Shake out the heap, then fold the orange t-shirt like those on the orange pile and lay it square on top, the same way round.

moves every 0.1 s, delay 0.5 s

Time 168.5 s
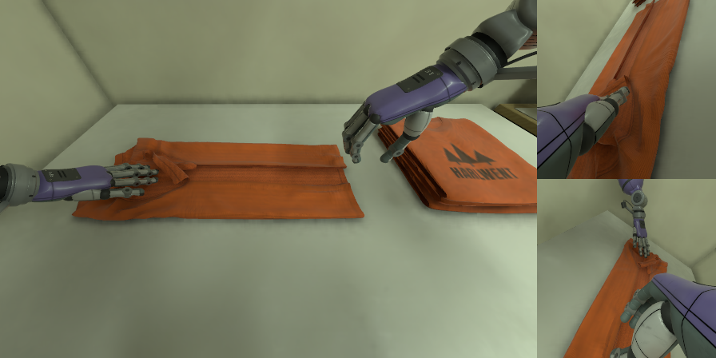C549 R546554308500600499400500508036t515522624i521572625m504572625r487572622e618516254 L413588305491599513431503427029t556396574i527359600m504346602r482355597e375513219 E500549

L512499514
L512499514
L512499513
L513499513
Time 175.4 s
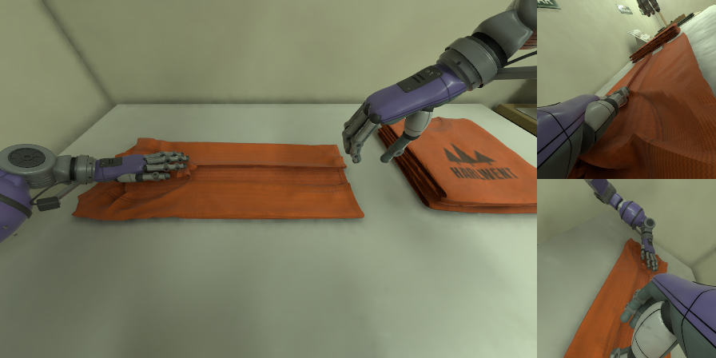C549 R546554308500600499400500508036t515522624i521572625m504572625r487572622e618516254 L425598326533593517419537455029t556396574i527359600m504346602r482355597e382560237 E500549

L499505500
L500505500
L500505500i500497496
L500505499i500497496
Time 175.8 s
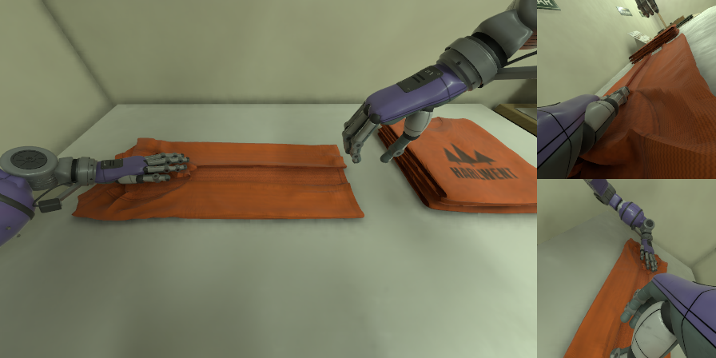C549 R546554308500600499400500508036t515522624i521572625m504572625r487572622e618516254 L425600326534593517419538456029t556396574i527359600m504346602r482355597e383561237 E500549

L499505499i500497495
L499504500m501501501
L500503500i500498496
L500503500i500498495
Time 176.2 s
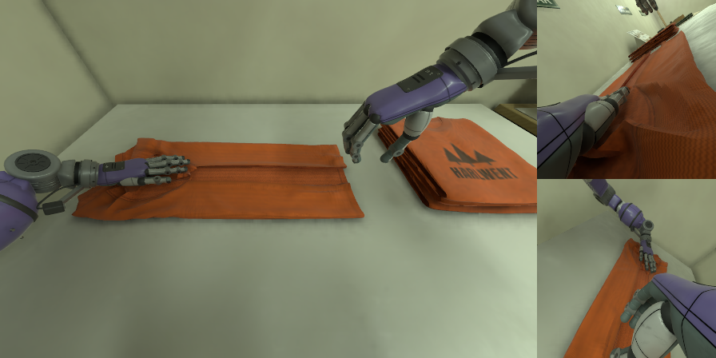C549 R546554308500600499400500508036t515522624i521572625m504572625r487572622e618516254 L425602326533593517419538456029t556396574i527358599m504346602r482355597e383562237 E500549

L500504500i500498495
Li501497494m501502502
L500503500i501497493
Li501497493
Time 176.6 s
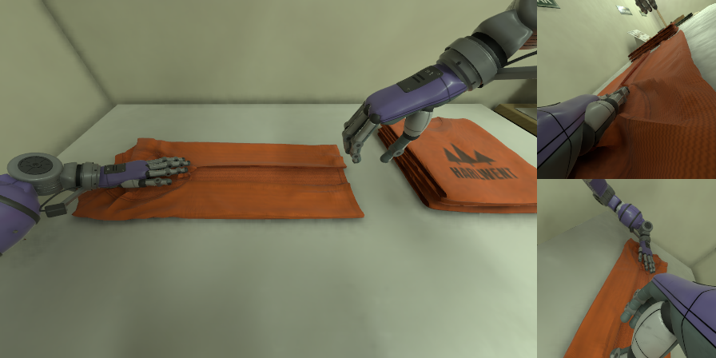C549 R546554308500600499400500508036t515522624i521572625m504572625r487572622e617516254 L425603326534593517419538456030t556396574i527356597m504346601r483355597e383563237 E500549

Li501498494m500503503
Li500501501r499500501
Li499503506m500504504
L500501499
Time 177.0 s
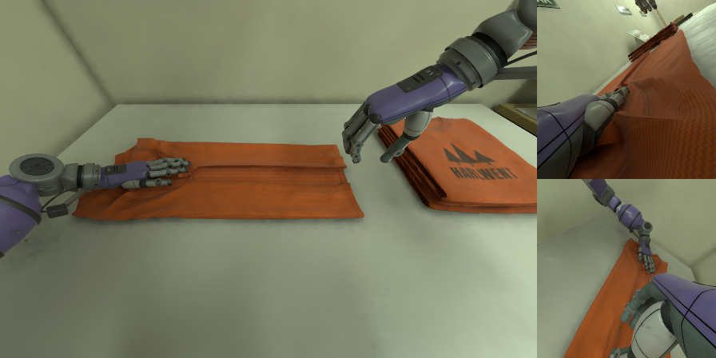C549 R546554308500600499400500508036t515522624i521572625m504572625r487572622e618516254 L425603326534592518419538456032t556396574i527354594m504345600r483355597e384563237 E500549

L500494499m501504505r500502502
L499484500i500504505
L500470500499500502500m501503504
L500460500498500504500i500502503m500500501r500499499
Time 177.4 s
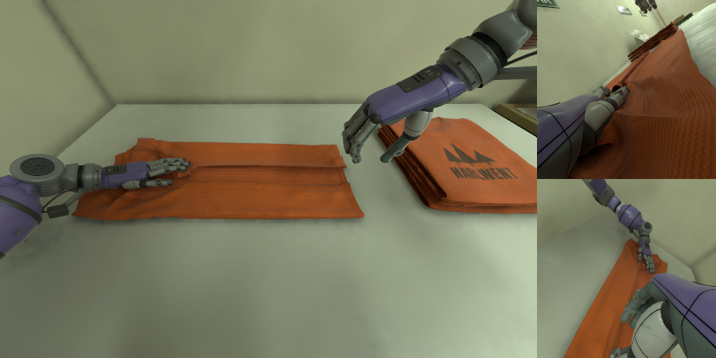C549 R546554308500600499400500508036t515522624i521572625m504572625r487572622e617516254 L425604326534592518419538456033t556396574i528352589m504345600r482354596e384563237 E500549

L501454500497500506500m499498498
L501455501496500507500m499498497
L501454501496500508500
L501456501496500509500
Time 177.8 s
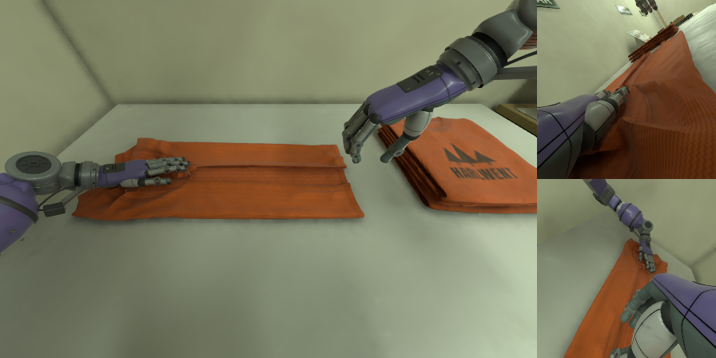C549 R546554308500600499400500508036t515522624i521572625m504572625r487572622e618516254 L425601325533593517419538456030t556396574i527355594m505348604r482356599e383562237 E500549

L502463501496501508500i500500499
L501473501497500505500
L500485500498500503500
L500494500
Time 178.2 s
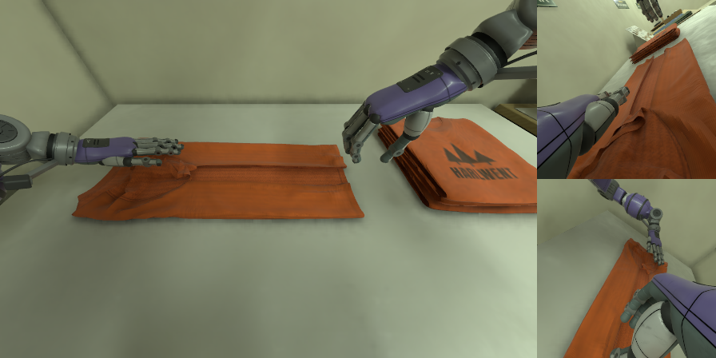C549 R546554308500600499400500508036t515522624i521572625m504572625r487572622e618515254 L424581326525596513416528454029t556396574i527357597m504348603r482355598e380552240 E500549

hold
L500501500
hold
Lt508506503i499503505m500501502
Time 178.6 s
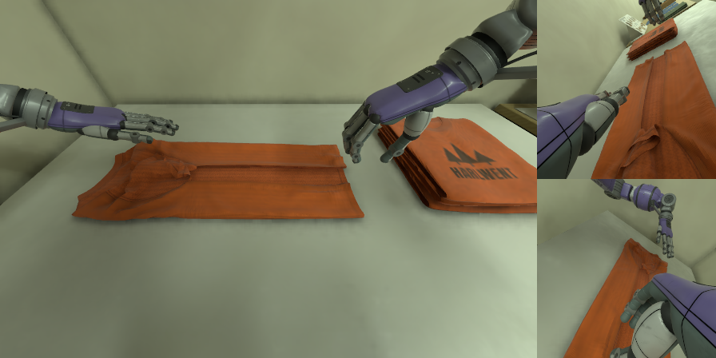C549 R546554308500600499400500508036t515522624i521572625m504572625r487572622e617515254 L424567326515599508413517453029t556396574i527357597m504347602r482355598e381548246 E500549

Lt522530518i497512513m500511510r501504504
Lt516560537i495528523m500525518r503515513
Lt485584545i496529521m500536518r504523517
Lt446588534m500530513r504530518
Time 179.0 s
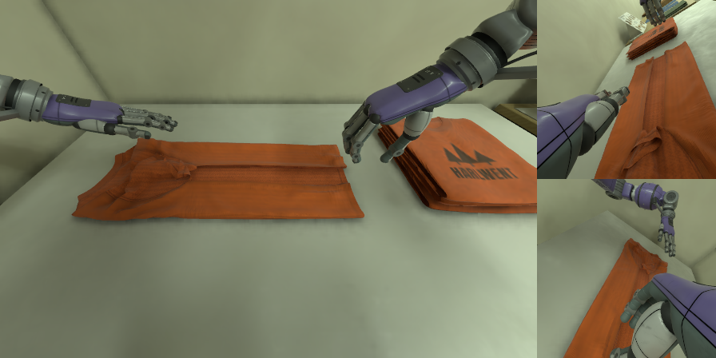C549 R546554308500600499400500508036t515522624i521572625m504572625r487572622e618515254 L425566325514599508413516453029t556396574i527357596m504347602r482355598e381548246 E500549

Lt444562514i499514506m500520506r503522511
Lt466533500m500511502r502515506
Lt489513497i499504502
Lt493504498m500503500
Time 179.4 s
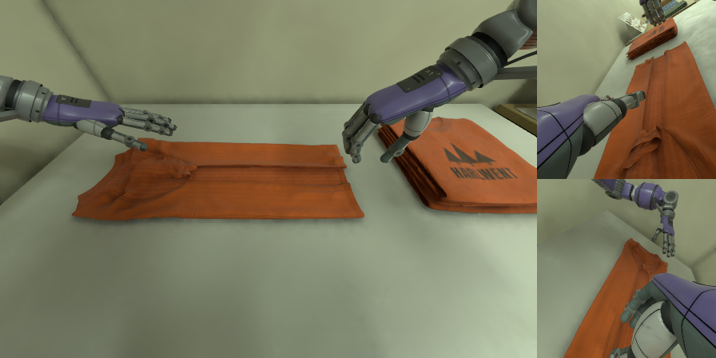C549 R546554308500600499400500508036t515522624i521572625m504572625r487572622e618516254 L425566325514599508413516453050t577435600i523375614m504365616r484364606e381548246 E500549

R500501500t500498500i500502500m500502500r500503500 L505500501t494493501i500511502m500506501r500506500
R500502500 L514499503500501500500t496486501i500517501m500511500r500511500
R500503500 L527499506500502500500t499484501m500512500r500513500e507504514
R501505500m500501500 L539498509500503501500t500487500i500511500m500512500r500513500
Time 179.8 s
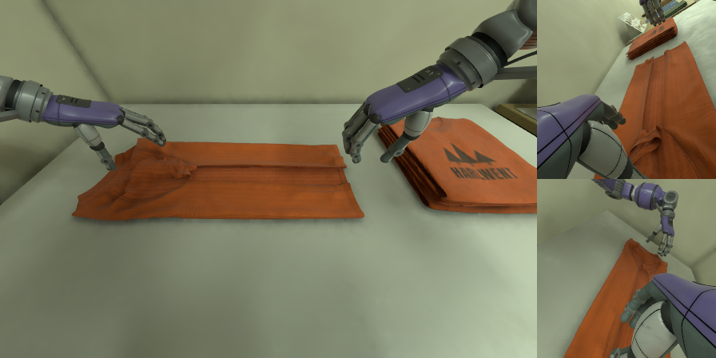C549 R546554308500600499400500508036t515522624i521572625m504572625r487572622e618516254 L424567325514599508413516453096t521510624i522394624m504392625r488392621e381548246 E500549

R501506500 L546498510500503501500t500488500i500511500m500512500r500513500
R501507500 L549498510500503501500t500487500i500513500m500512500r500513500
R500506500 L549499510499503501500t500488500i500511500m500512500r500512500
R500506500 L551498511499503501500t500497500i500505500m500511500r500505500
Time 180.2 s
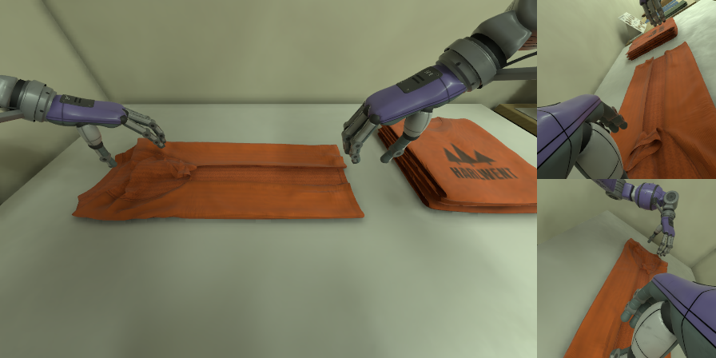C549 R546554308500600499400500508039t515520624i521573625m504574625r487575622e618516254 L428566326514599507413516454083t515502624i521408625m504401625r488401621e383549249 E500549

R501506500500499500500 L550498511500503501500t500498500i500503500m500505500r500505500
R501506500 L550498511500503501500t500502500i500501500r500504500
R501506500 L549498511500503501500t500492499i500505500m500501500
R500506500 L549498511500503501500t500499500i500501500r500501500
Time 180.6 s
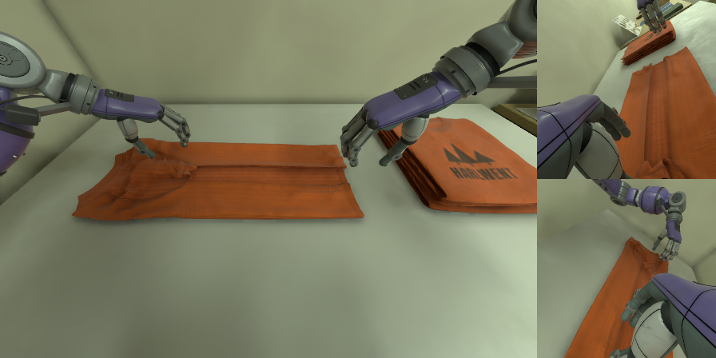C549 R546556308500600499400500508039t515520624i521574625m504574625r487575622e618516254 L444566330513599507411515457057t515488624i521420625m504414625r488415621e388552258 E500549

R500506500 L549498510500503501500t500495500i500502500m500502500e532496527
R500506499 L549499510500503501500t500501500i500498500m500502500e533494525
R501507499 L550499510500503501500i500498500
R501507500 L549500510500503501500r500501500
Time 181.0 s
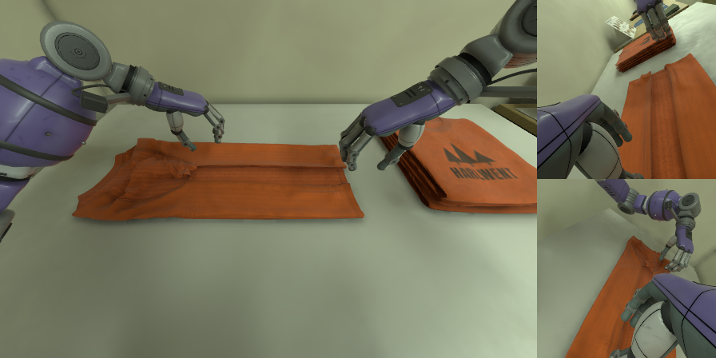C549 R546559308500600499400500507039t515520624i521574625m504574625r487575622e618518254 L468565335511599505408512462044t515484624i521426625m504423625r488424621e403554275 E500549

R501508500501499500500 L549502509500503501500
R500509500 L549504508500503501500
R500510499 L548507507500504502500
R500511499 L550509506500504502500
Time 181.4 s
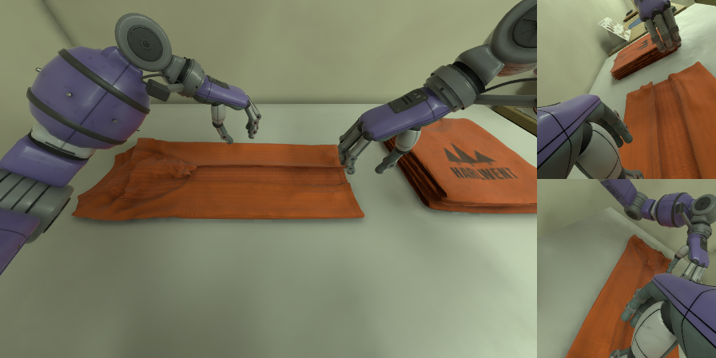C549 R547562308500600499400500507039t515520624i521574625m504574625r487575622e618518254 L489564339510599503406510466039t515480624i521427625m504425625r488425621e417552286 E500549

R501512500 L549511506500504502500
R501513500500499500500 L549512505500505503500
R501513499 L548512505500505503500
R501512499 L550512504500505502500e547483502
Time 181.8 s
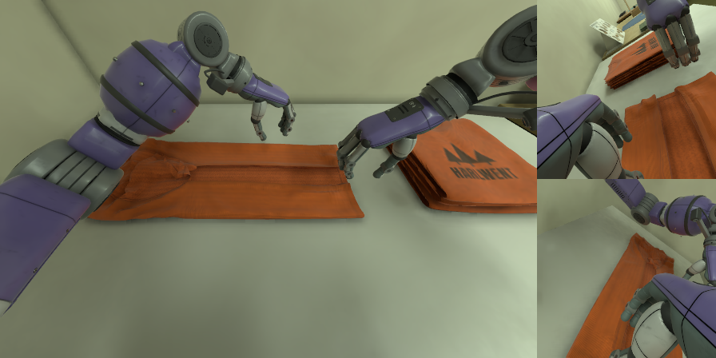C549 R547565308500600500400500506039t515520624i521574625m504574625r487575622e619519254 L506565342508600502405508470040t515481624i521426625m504426625r488425621e430551292 E500549

R501511499 L545512503500504502500e542479500
R500509500 L535509503500503502500e535479498
R500506500 L522506503e525486498
R500503500 L510502502e511493499
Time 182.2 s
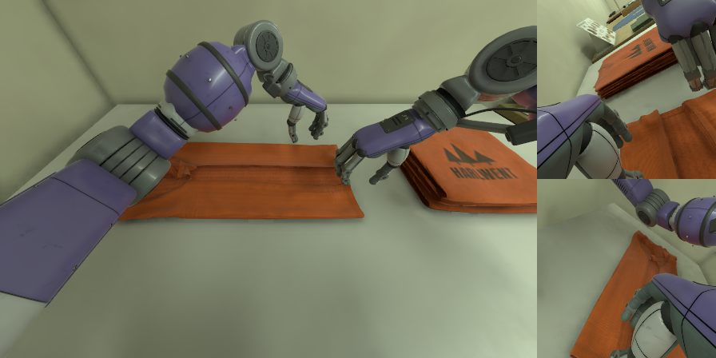C549 R547570308500600500400500505039t515520624i521574625m504574625r487575622e619521254 L529570345503600501403504477040t515481624i521426625m504426625r488425621e454547296 E500549

hold
L500500500
hold
hold
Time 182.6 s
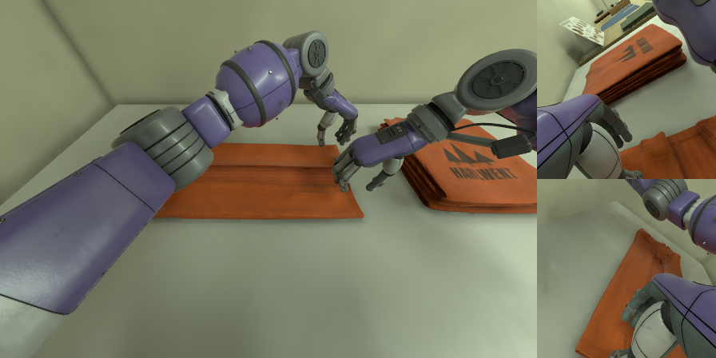C549 R547574307500600500400500505039t515520624i521574625m504574625r487575622e619523253 L545575346500600500402500482040t515481624i521426625m504426625r488425621e467540296 E500549

hold
R500500499
hold
hold
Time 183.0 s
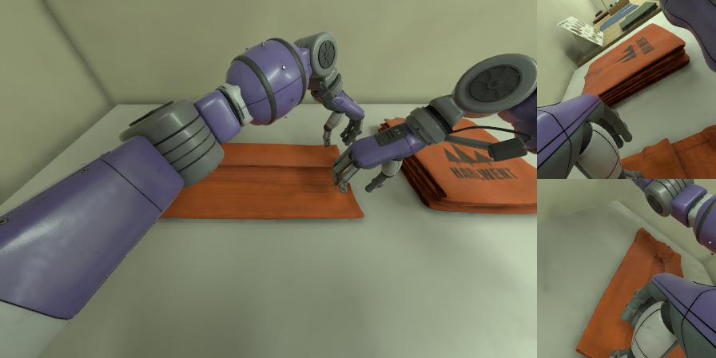C549 R547575307500600500400500505039t515520624i521574625m504574625r487575622e619523253 L547575347500600500402500482040t515481624i521426625m504426625r488425621e470538296 E500549

hold
R501507500500499500500 L503508499500503500500
R502514501 L505515498500506501500e508499498
R502519501 L506520498500506501500e509498498
R502519501 L503518500500503500500e504500499
R501520501 L501519499e501503500
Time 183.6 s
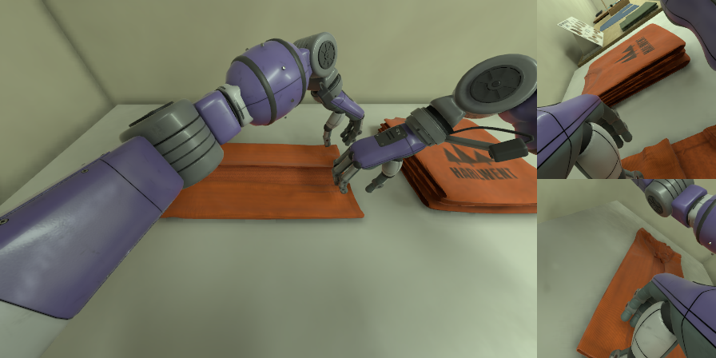C549 R547575307500600500400500505039t515520624i521574625m504574625r487575622e619523253 L547575347500600500402500482040t515481624i521426625m504426625r488425621e470539296 E500549

R500518501 L500518500500501500500e501504499
R500512500 L500511500e501501500
L500505500500500500500
hold
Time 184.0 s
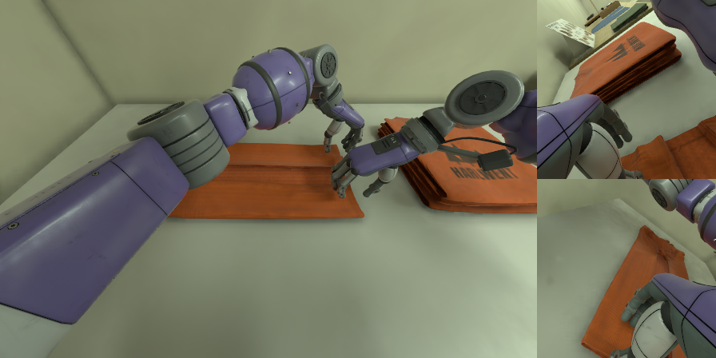C549 R548582307500600500400500504039t515520624i521574625m504574625r487575622e619525254 L549582346500600500401500489040t515481624i521426625m504426625r488425621e473538295 E500549

L500500500
hold
R500501500 L500501500
R500502500 L500502500
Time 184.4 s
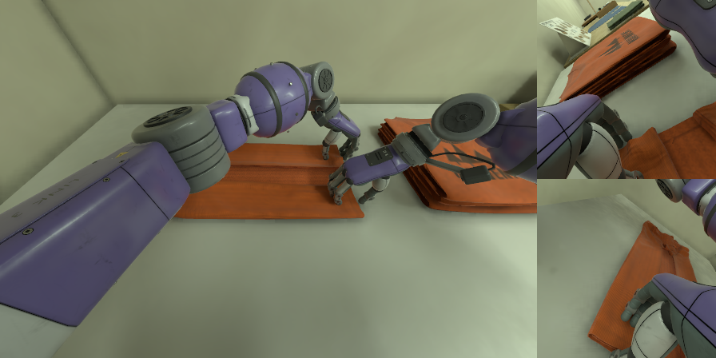C549 R548587308500600500400500504039t515520624i521574625m504574625r487575622e619526254 L549587346500600500401500490040t515481624i521426625m504426625r488425621e473539295 E500549

R500503500 L500503500
R500503500 L500504500
Ri500501500 L500504500
R500503500i500501501 Lt500501501
R500503500499500500500
hold
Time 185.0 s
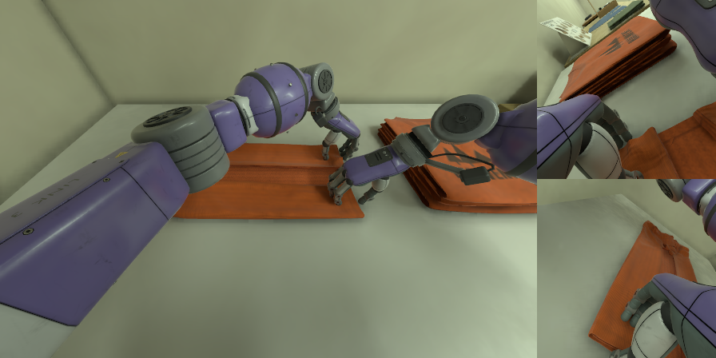C549 R548587308500600500400500505039t515520624i521574625m504574625r487575622e619526254 L549587346500600500401500489040t515480624i521426625m504426625r488425621e473540295 E500549

hold
Rt500501500i501499500m500500501r500499500 Lt500499500i500501500m500501500r500501500
Rt500505500i500495500m500496501r500495500 Lt500495500i500505500m500505500r500505500
Ri500494500
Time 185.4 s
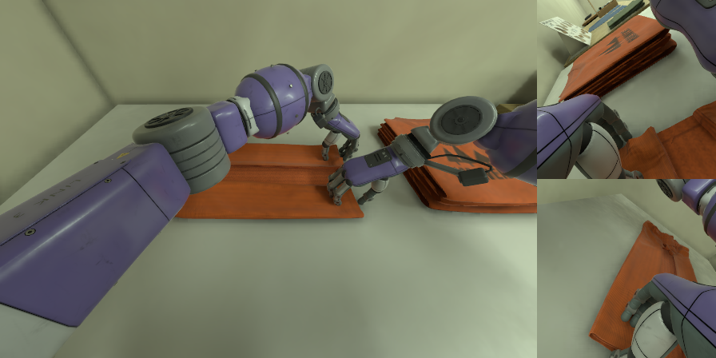C549 R548588308500600500400500505039t515520624i521573625m504574625r487575622e619527255 L549588346500600500401500489040t515481624i521426625m504426625r488425621e473540295 E500549

Rt500505500m500495500r500495500 Lt500495500i500505500m500505500r500505500
Rt500505500i500494500m500495500r500495500 L500503500t500494500i500505500m500505500r500505500
Ri500494500m500495500r500495500 Li500505500m500505500
Rt500504500i500494500m500495500r500495500 Lt500494500i500505500m500505500r500505500
R502502500t500505500i500493500m500495500r500495500 Lt501493500i500505500m500505500r500505500
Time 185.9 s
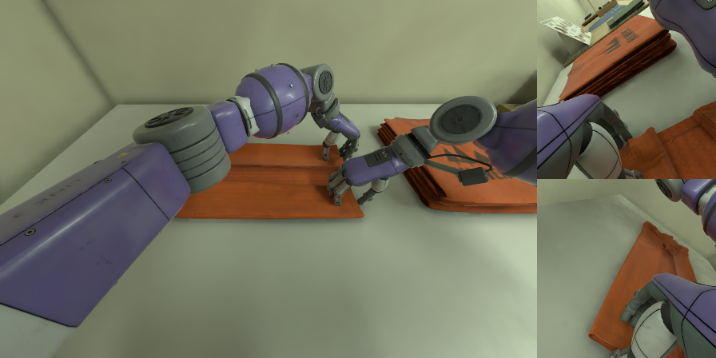C549 R548588308499600500400499505034t515522624i521571626m504572625r487572622e619527255 L549588346499600500401499489036t515479625i521428625m504429625r488428621e473540295 E500549

R502503500i500493500m500495500r500495500 Lt501493499i500505500m500505500
Rt500505500i500493499m500495500r500495500 Lt501493499i500505500m500505500r500505500
R501503500t500505500i500492499m500495500r500495500 Lt501493499i500506500m500505500r500505500
Rt500506500i500492499m500495500r500495500 Li500506500m500505500r500505500
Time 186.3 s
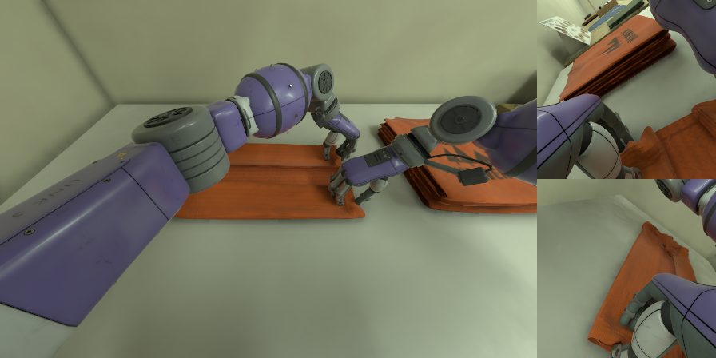C549 R548588308499600500400499505024t515527625i521565626m504566625r487566622e619527255 L549588346499600500401499489026t514475625i521435625m504435625r488434621e473540295 E500549

Rt500506500m500495500r500495500 Lt500495500i500506500m500505500r500505500
Rt500506499i500493499m500495500r500495500 Lt500494500i500507500m500505500r500505500
Rt500507499i500493499m500495500r500494500 Li500507499m500505500r500505500
Rt500508499i500497499m500494500r500494500 Lt501498499i500508498m500506499r500505500
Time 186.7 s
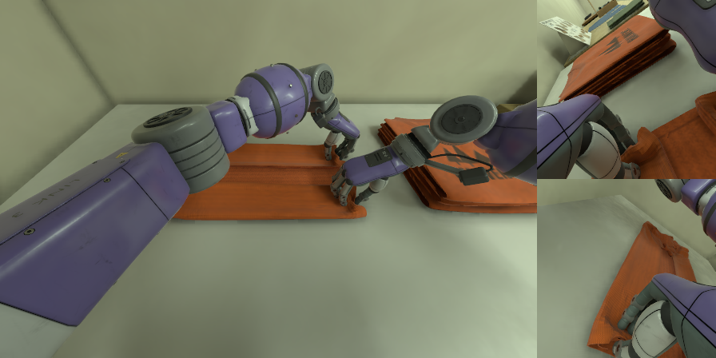C549 R548587308499600500400499505014t515531625i521560626m504561625r487561622e619527255 L549588346499600500401499489016t514471625i521440626m504440625r488439621e473540295 E500549

Rt500503499i500499499m500494499r500494500 Lm500506499r500505500
Rt501508498i499494498m500498499 Lt501492498m500501499r500505500
Rt502524491i498485494m500494496 Lt503476493i498510496m500504498
Rt505538482i498477490m501490494 Lt505463484i497518491m500507495
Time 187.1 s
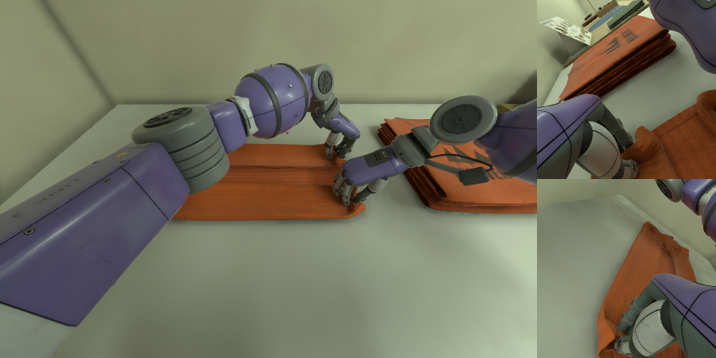C549 R548587308500600500400500505004t515535625i521553626m504555626r487554622e619527255 L549588346500600500401500489006t514467625i521446627m504446626r488446622e473540295 E500549

R501502500500500500500t506544476i498473487m501488494 Lt507457478i497523488m501511494
Rm501488494 Li498524487
R501503500 Lm500511494
Ri497474486m501487493
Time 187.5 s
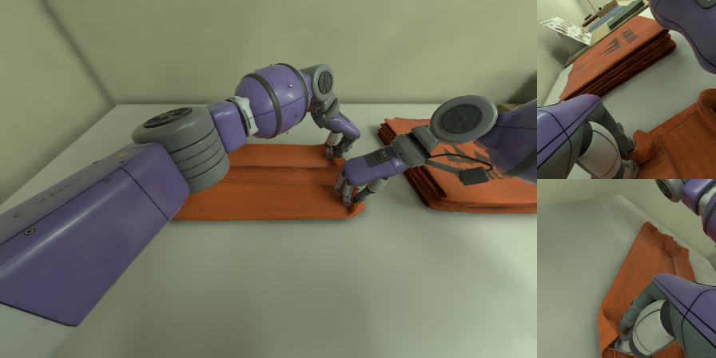C549 R548587308500600500400500505002t515535625i521553626m504553626r487548622e619527255 L549588346500600500401500489003t514468625i521452625m504450625r488452622e473540295 E500549

Lt506458478
Rt506544475 Lm502511494
Li497526486
Lt506458478
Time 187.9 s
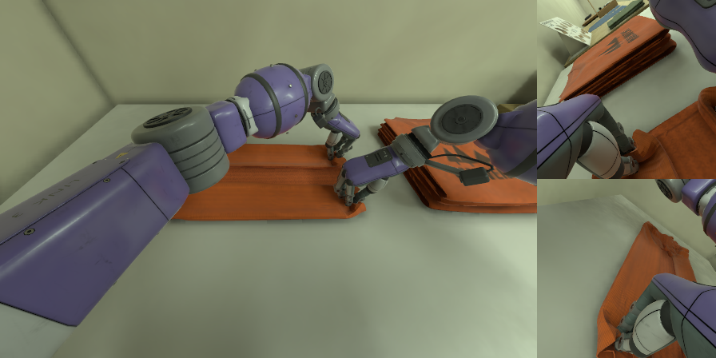C549 R548588308500600500400500504000t514536625i521551626m504553625r487548622e619527254 L549588346500600500401500489000t515465625i521451625m508450625r488452622e473540295 E500549

Rt506544476 L501504500
hold
hold
L500503500
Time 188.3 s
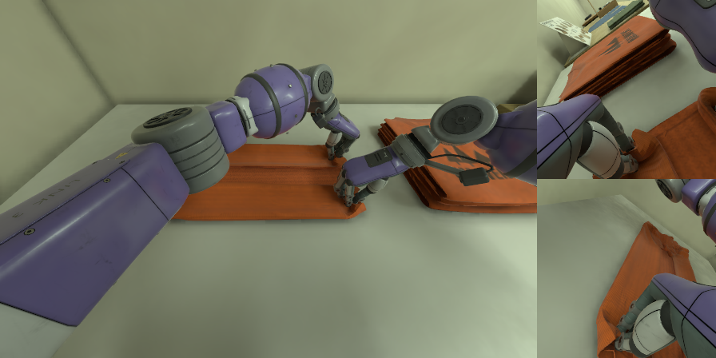C549 R548588308500600500400500505000t515537625i522551626m503553625r487548622e619527254 L549588346500600500401500489000t515464625i521450626m505451625r488453622e473540295 E500549

Lt505458477
hold
hold
hold
